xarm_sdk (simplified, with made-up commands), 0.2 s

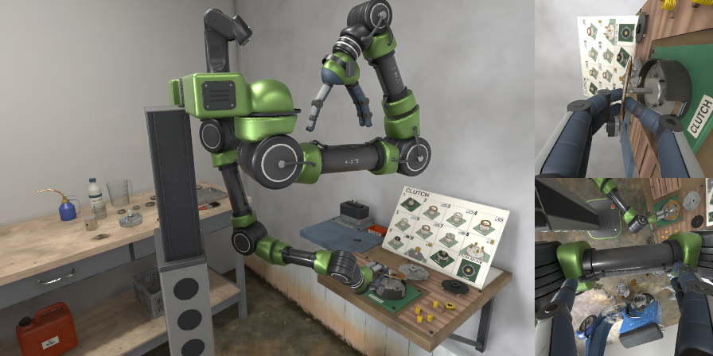R 261 -220 1487, 0 0 -100, 100 0 0, 126, tips 0 -75 146, 12 74 147, -12 74 147. L 541 -76 937, 95 27 -17, -16 -4 -99, 0, tips 0 7 144, 12 -7 146, -12 -7 146. Base. Camera -168 -888 1576, 33 90 -27, 93 -35 -4
right.set_servo_cartesian([261.3, -220.0, 1486.9, -179.9, 0.0, 90.0])
right.set_gripper_position(850)
right.move_thumb(0.0, -74.9, 145.6)
right.move_index(11.5, 73.6, 146.7)
right.move_middle(-11.5, 73.6, 146.7)
left.set_servo_cartesian([541.2, -76.1, 937.2, -99.7, 0.1, -74.3])
left.set_gripper_position(0)
left.move_thumb(0.0, 7.0, 144.0)
left.move_index(11.5, -7.2, 146.1)
left.move_middle(-11.5, -7.3, 146.1)
base.move(0.0, 0.0, 0.0)

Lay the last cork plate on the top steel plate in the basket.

right.set_servo_cartesian([261.2, -220.0, 1486.9, -179.9, 0.1, 90.0])
left.set_servo_cartesian([541.5, -75.6, 919.1, -99.8, 0.1, -74.3])
left.move_thumb(0.0, -20.0, 127.0)
left.move_index(11.5, 18.8, 131.2)
left.move_middle(-11.5, 18.6, 131.1)
